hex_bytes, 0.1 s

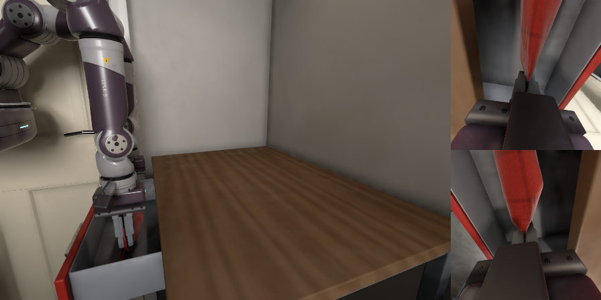R -224 307 418, -1 100 0, 94 1 35, 7. L -306 307 645, 0 100 0, -93 0 -36, 8. Base. Camera 1141, 0 24 97, 100 1 0

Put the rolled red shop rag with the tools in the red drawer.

7FD797874800800800F677FE86A87D800800800F4F800800800
